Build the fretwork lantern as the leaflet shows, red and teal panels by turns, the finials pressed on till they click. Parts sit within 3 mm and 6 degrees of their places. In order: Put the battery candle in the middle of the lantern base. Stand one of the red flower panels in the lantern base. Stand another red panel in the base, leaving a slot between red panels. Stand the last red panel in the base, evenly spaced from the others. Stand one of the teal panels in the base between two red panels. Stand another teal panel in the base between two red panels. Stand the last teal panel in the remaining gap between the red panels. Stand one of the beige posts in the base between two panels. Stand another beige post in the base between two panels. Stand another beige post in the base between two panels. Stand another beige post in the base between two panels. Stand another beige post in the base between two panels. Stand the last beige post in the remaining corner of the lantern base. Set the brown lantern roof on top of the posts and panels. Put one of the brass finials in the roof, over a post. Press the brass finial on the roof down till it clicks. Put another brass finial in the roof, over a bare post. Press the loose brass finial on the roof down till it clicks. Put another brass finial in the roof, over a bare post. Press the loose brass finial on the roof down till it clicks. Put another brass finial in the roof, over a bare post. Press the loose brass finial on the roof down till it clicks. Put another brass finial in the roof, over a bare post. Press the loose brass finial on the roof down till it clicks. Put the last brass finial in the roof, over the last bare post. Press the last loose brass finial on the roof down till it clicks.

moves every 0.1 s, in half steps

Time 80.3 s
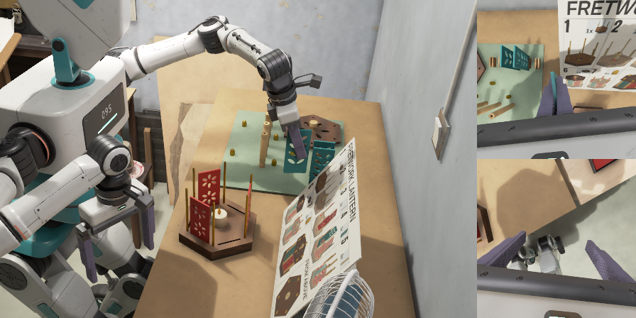C535 R450706445500600500429500430128e395662400 L549690528534594505506504400003e493636591

L429452433498482501500
L429456433498484501500
L426466430498482501500
L423478427498480501500e473478435
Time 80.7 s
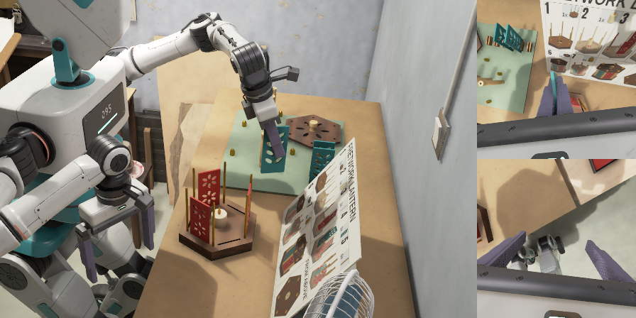C535 R450706445500600500429500430128e395662400 L533681514533594509519502402003e488631578

L422488425497482499500e470480432
L423494427497482499500e470488432
L429498433498482501500e471496434
L440500444498484501500e472498442
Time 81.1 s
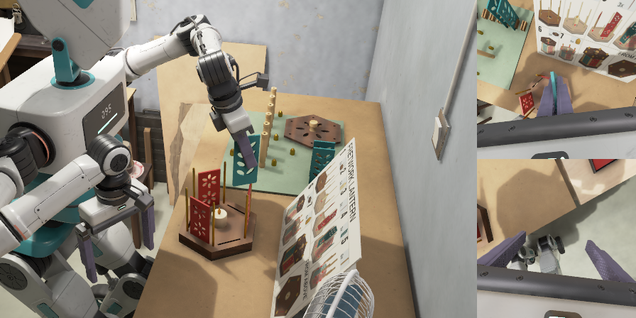C535 R450706445500600500429500430128e395662400 L515679498532594512533501406003e481628563

L460506462497490499500
L477510479
L492508490498498501500
L499504498
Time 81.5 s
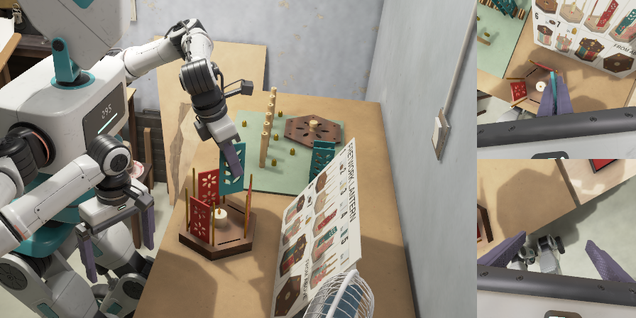C535 R450706445500600500429500430128e395662400 L509681493532594513538500408003e478628558

hold
hold
L500500500
hold
L500506500
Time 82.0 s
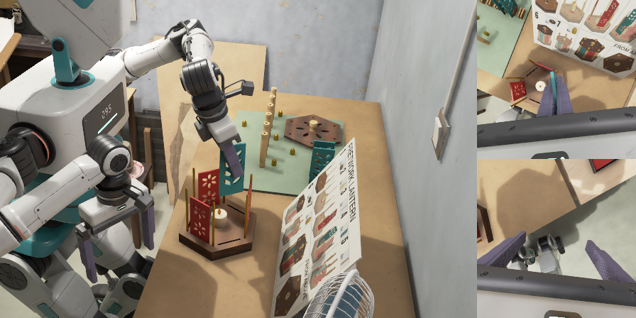C535 R450706445500600500429500430128e395662400 L509681493531594513538500408003e478628558

L498518501
L498540501
L500566500
L502588499
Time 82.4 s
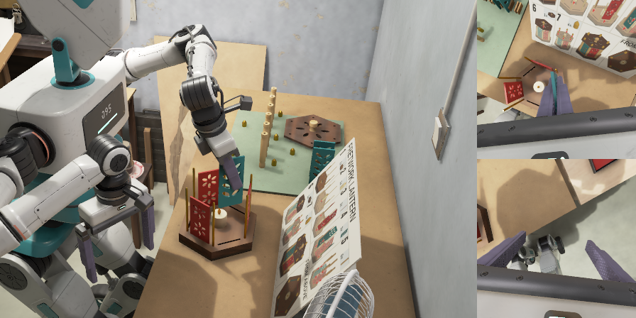C535 R450706445500600500429500430128e395662400 L509692493532594513538500408003e481632559

L500602500500502500500e522538502
L500602500e517534500
L499592498
L498572501
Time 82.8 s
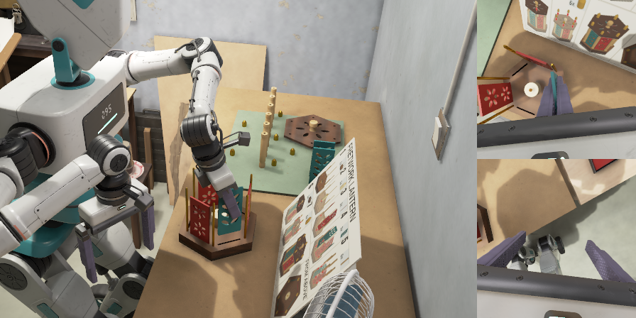C535 R450706445500600500429500430128e395662400 L509713493532594513538500407003e485640559

L500548500
L500524500
L500510500
L500502500
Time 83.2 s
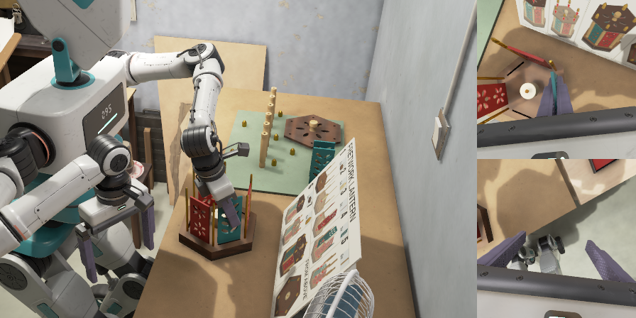C535 R450706445500600500429500430128e395662400 L509718493532594513537500407003e487643558

hold
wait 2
L500500500500498500500
L500502500
L500506500
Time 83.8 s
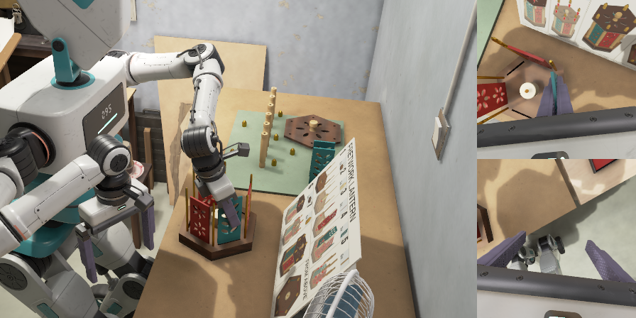C535 R450706445500600500429500430128e395662400 L509718493532594513538500408003e487643558

L500510500
L500512500
L500512500
L500512500
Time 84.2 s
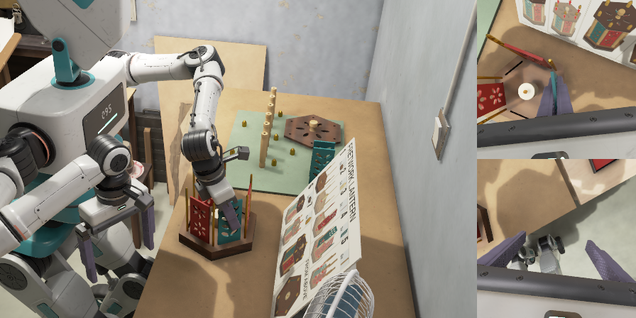C535 R450706445500600500429500430128e395662400 L509721493532594513538500408003e487645558

L500510500
L500510500
L500510500
L500510500
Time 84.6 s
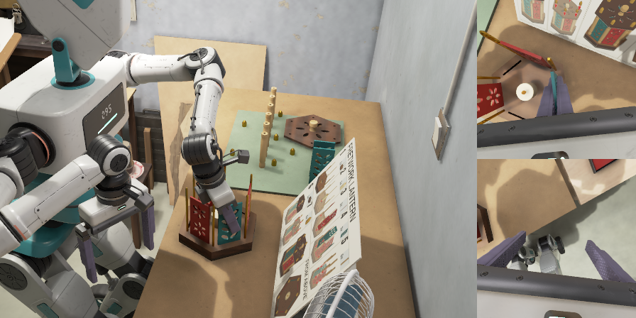C535 R450706445500600500429500430128e395662400 L509723493532594513538500408003e487646558

L500508500
hold
hold
L500500500
hold
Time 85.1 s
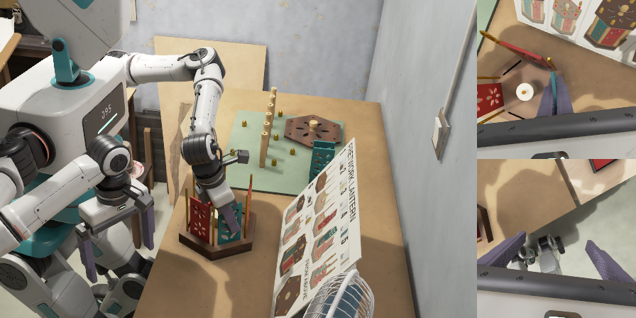C535 R450706445500600500429500430128e395662400 L509723493532594513538500408003e487646558

hold
hold
L502502499500500500512
hold
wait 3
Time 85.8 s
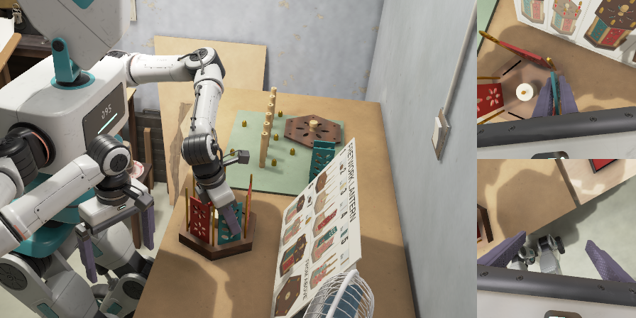C535 R450706445500600500429500430128e395662400 L509723493532594513538500408015e487646558

hold
L498492501
L498478501
L500460500
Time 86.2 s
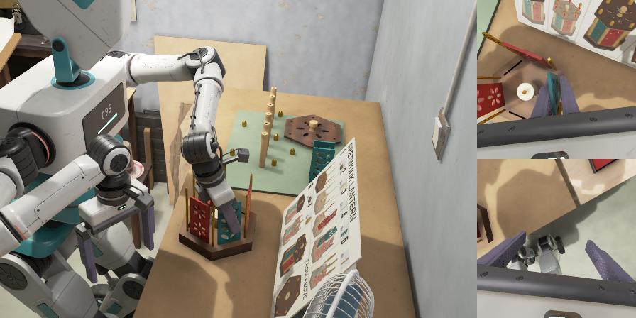C535 R450706445500600500429500430128e395662400 L509721493532594513538500408015e487645558

L500442500
L500438500
L500454500
L500472500501500502493
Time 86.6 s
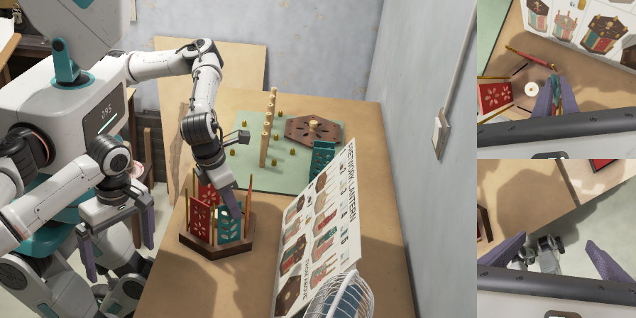C535 R450706445500600500429500430128e395662400 L509709493532594513538500408015e486640559

L502484499
L500490500
L500492500
L500490500
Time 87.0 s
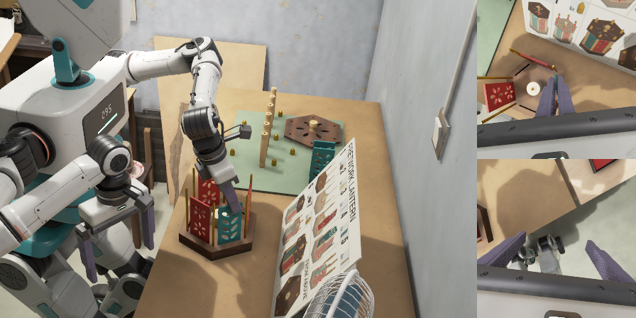C535 R450706445500600500429500430128e395662400 L509706493531594513538500408007e485639559

L500490500
L500490500
L500490500
L500490500e493486498
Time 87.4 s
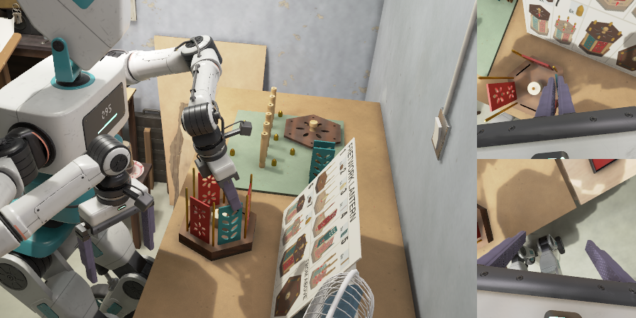C535 R450706445500600500429500430128e395662400 L509704493531594513538500408007e485639559

L500488500e493486498
L500480500e496492500
L500468500e494488500
L511458511500502500508
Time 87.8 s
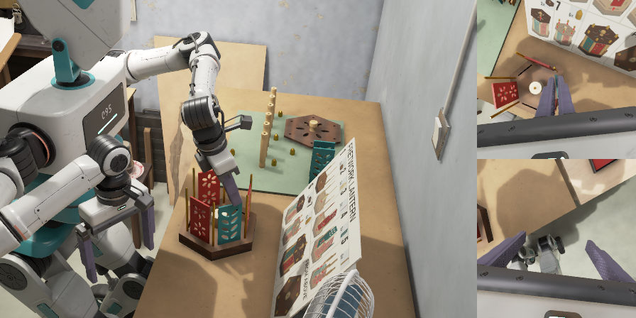C535 R450706445500600500429500430128e395662400 L509700493531594513538500408007e483636559

L535456536502508499500
L559460559502514499500
L570474572501518502500
L572488577501518502500
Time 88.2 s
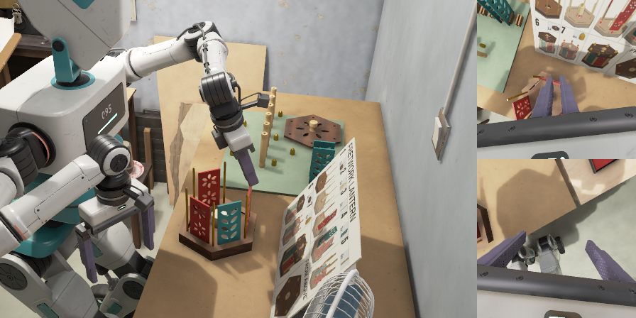C535 R450706445500600500429500430128e395662400 L520691503532594511529501404015e487633570

L575500578503518501500e520502574
L574504577504518500500
L572504577502518499500
L574506577502518499500
